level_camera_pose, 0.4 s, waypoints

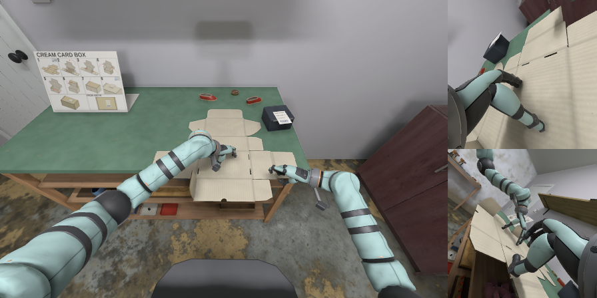R 183 523 314, -58 76 27, -70 -64 32, 25, tips 13 14 91, 13 65 92, 5 37 62. L 9 558 408, 2 100 2, -75 3 -66, 81, tips 13 11 103, 18 -89 104, 4 -89 105. Base. Head 1 44. Camera 1391, 0 76 65, 100 0 0
R546631328442576527430436532025t500500500i500500500m500500500 L502640352502600502425503434081t500500500i500500500m500500500 B500500500 E500500

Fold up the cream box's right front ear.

R546633329441576527431435532025 L502642352500600500425500434081t500498501i501499500m500495501
